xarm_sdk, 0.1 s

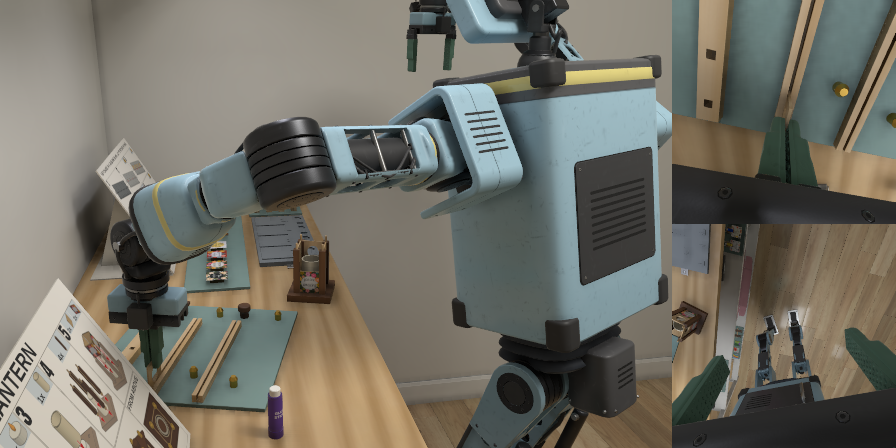R 417 -113 491, 0 0 -100, 0 -100 0, 110. L 218 685 63, 1 0 -100, -67 -74 -1, 1. Base. Camera -634 963 578, 76 -57 -31, -60 -80 1
right.set_servo_cartesian([417.1, -113.1, 490.8, -180.0, -0.1, 0.0])
right.set_gripper_position(850)
left.set_servo_cartesian([218.0, 685.1, 62.7, -179.6, -0.3, -42.0])
left.set_gripper_position(10)
base.move(0.0, 0.0, 0.0)

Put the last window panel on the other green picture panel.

right.set_servo_cartesian([417.2, -113.2, 490.6, -180.0, -0.2, 0.0])
left.set_servo_cartesian([218.1, 685.2, 84.3, -179.5, -0.3, -42.0])
left.set_gripper_position(2)
base.move(-0.1, 0.0, 0.0)
